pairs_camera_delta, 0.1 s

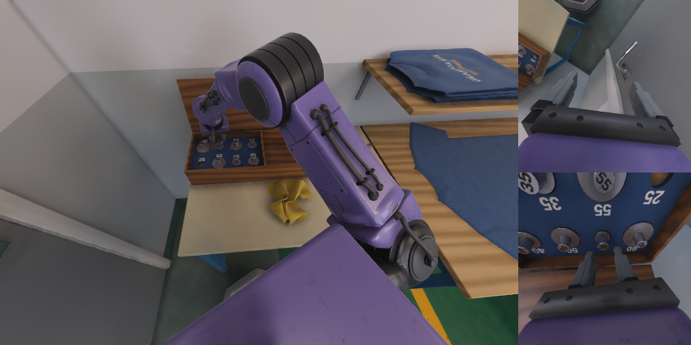R -169 -144 715, -11 22 97, -97 21 -16, 36. L -519 -12 161, 0 58 81, -85 42 -30, 94. Base. Head -31 54. Camera 615, 0 -58 -81

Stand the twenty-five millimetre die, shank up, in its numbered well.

R: position x=+2 y=+0 z=-2 grip=-1 | L: position x=+0 y=+0 z=+0 | base forward=+0 left=+0 turn_left=+0.0
